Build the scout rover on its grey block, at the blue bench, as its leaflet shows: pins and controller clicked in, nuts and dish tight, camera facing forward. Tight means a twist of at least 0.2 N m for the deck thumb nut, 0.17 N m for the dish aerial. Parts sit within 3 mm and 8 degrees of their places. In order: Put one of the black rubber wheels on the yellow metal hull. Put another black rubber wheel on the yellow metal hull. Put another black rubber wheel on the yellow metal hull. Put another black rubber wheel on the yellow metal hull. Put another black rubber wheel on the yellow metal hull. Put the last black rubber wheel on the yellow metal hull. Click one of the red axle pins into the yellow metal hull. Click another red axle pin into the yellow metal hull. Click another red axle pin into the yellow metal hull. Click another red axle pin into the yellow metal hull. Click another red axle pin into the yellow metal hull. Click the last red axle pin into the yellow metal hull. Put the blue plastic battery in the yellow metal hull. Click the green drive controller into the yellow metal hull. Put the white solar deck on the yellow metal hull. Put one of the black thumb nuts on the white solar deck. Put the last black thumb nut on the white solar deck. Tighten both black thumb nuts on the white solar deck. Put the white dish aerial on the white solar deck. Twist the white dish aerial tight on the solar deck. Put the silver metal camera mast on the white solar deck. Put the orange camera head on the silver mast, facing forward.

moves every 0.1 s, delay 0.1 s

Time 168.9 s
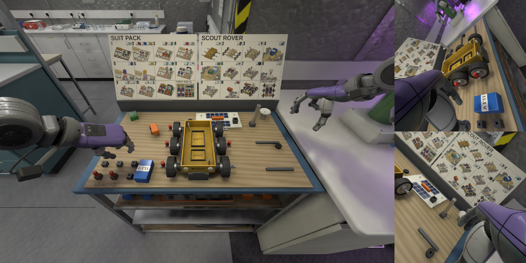C544 R591579340500600500475500597076t515501624i524592625m506592626r490541566e615562252 L442591312490596525409501458019t514476624i515429625m506457574r490460566e376536239 E500545

L467529492499512501500
L474528493499510501500
L485524496
L494518498500503500500
L499510500
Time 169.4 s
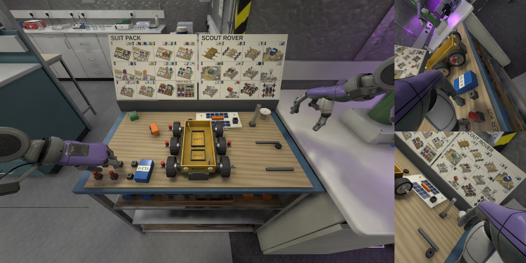C544 R591579340500600500475500597076t515501624i524592625m506592626r490541566e615562252 L428605309493597525404500474019t514476624i515429625m506457574r490460566e375536231 E500545

L500504500
hold
hold
L500505500500499501500t501499501i500502500
L501510500t501497501i500505500
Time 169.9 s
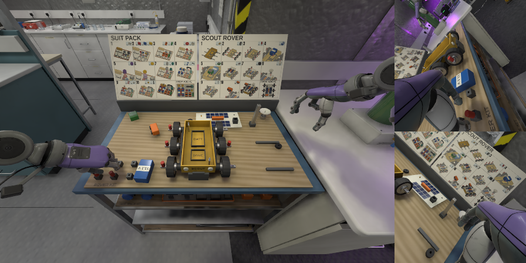C544 R591579340500600500475500597076t515501624i524592625m506592626r490541566e615562252 L428607309494597525403500474019t514476624i515429625m506457574r490460566e375537232 E500545

L501513500t501496500
L500511500t500495500i500505500
L500507500t500495500i500505500
Li500505500
Lt500496500i500505500
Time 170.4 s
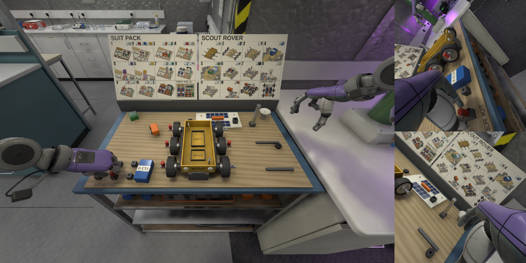C544 R591579340500600500475500597076t515501624i524592625m506592626r490541566e615562252 L429612309493597525404500474009t515470625i516436626m506456574r490460566e375538233 E500545

Lt500495500i500505500
Li500505500
Lt500495500i501506500
Lt500498499i501503499
Lt500494498i501506498m500500499r500500499
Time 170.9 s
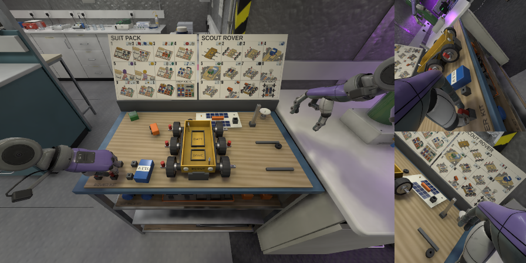C544 R591579340500600500475500597076t515501624i524592625m506592626r490541566e615562252 L429612309493597525403500474003t515466625i516441626m506456574r490460566e375538234 E500545

Lt500489496i501510496m500500497r500500497
Lt501489497
Lt501489497i501510497m500500497r500500497
Lm500500497r500500497
L500499500m500500497
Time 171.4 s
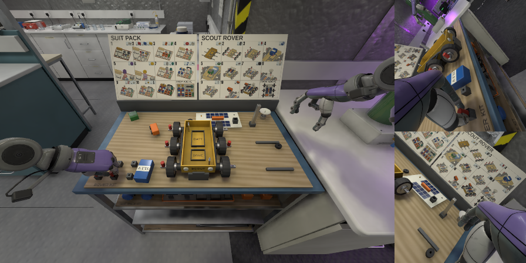C544 R591579340500600500475500597076t515501624i524592625m506592626r490541566e615562252 L429612309493597525403500474001t515465624i516442626m506456571r490460562e375538234 E500545

L500494500t501490497i502511496m500500497r500500497
L500487500
L499484500m500500497r500499497
L501483500
L507483501500499500500m500500497r500499498
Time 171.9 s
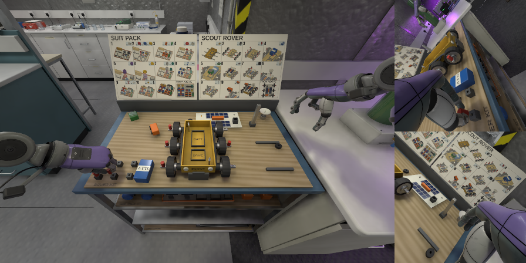C544 R591579340500600500475500597076t515501624i524592625m506592626r490541566e615562252 L428607309493597525404500474001t515465624i516442626m506456567r490459558e375537232 E500545

L515482501500498500500
L525478502500497500500m500500497r500499499
L534474502500495500500
L540471502501494500500
L544469502501493499500e505499526
